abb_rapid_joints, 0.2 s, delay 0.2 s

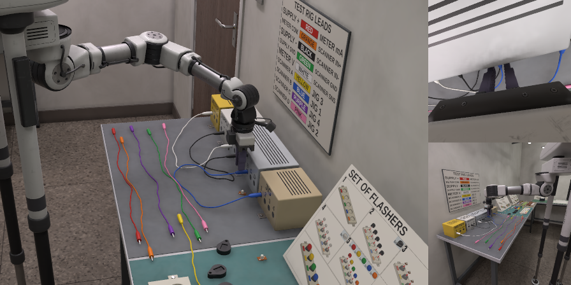R joints -15 88 100 92 -87 -80 -55, 710 -280 71, 1 0 -100, -38 -92 0, 19. Torso joints 675. Base. Camera -253 -1430 946, 53 71 -47, 82 -58 5
MoveAbsJ [-15.1,88.3,99.8,92.2,-87.5,-79.9,-54.9], vmax, fine, tool0;
g_MoveTo 18.8;
Set_torso [675.0];
Set_base [0.0,0.0,0.0];

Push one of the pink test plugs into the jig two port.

MoveAbsJ [-15.9,90.9,99.2,99.3,-89.5,-80.3,-47.7], vmax, fine, tool0;
Set_torso [667.8];
